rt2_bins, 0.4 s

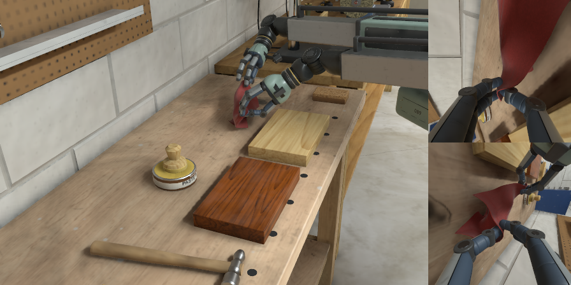R 434 -665 91, 65 51 -56, 35 45 82, 7, tips 0 -5 145, 12 7 147, -12 31 147. L 503 -500 71, 78 -25 -57, -55 18 -82, 0, tips 0 6 145, 12 -3 147, -12 -2 147. Camera 969 613 615, -28 -84 -47, -94 34 -5

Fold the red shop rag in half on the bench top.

0 128 128 128 128 128 128 255 128 128 128 128 128 128 128 128 128 128 128 128 128 128 128 255 128 128 128 128 128 128 128 128 128
